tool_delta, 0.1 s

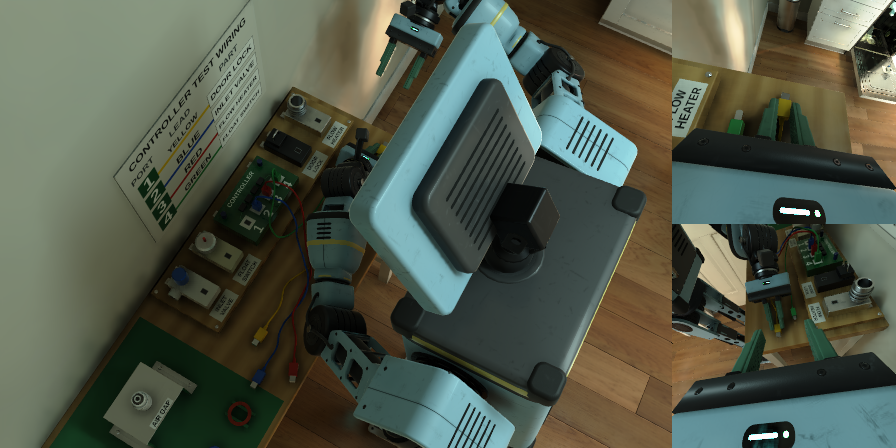R 134 1269 873, -43 53 -73, -86 0 51, 56. L 110 1404 765, 43 59 68, 85 -1 -52, 17. Base. Camera 1421, 1 92 38, 100 -1 0

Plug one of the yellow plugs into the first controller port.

L509500489500500500483 B500500500
